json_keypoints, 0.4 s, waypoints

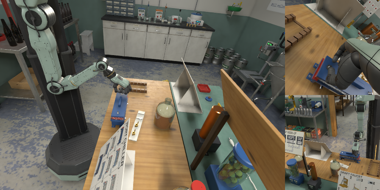R 250 372 105, 0 0 -100, 53 85 0, 9, tips 23 36 129, 23 77 131, 8 52 89, -13 48 79. Base. Camera 1025 3 757, -65 46 -61, 52 85 9
{"arm": {"points": [250.3, 371.3, 225.1, 242.1, 359.3, 105.1, 257.7, 384.3, 105.1], "thumb": [22.6, 35.9, 129.0], "index": [23.3, 76.6, 131.0], "middle": [8.2, 52.4, 88.8], "ring": [-13.5, 48.1, 79.4]}, "base": [0.0, 0.0, 0.000]}

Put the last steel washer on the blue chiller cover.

{"arm": {"points": [310.7, 403.7, 238.5, 303.6, 386.7, 119.0, 318.2, 412.2, 118.1], "thumb": [21.8, 35.3, 129.0], "index": [23.1, 76.5, 130.8], "middle": [8.1, 52.6, 88.6], "ring": [-13.5, 48.2, 79.6]}}
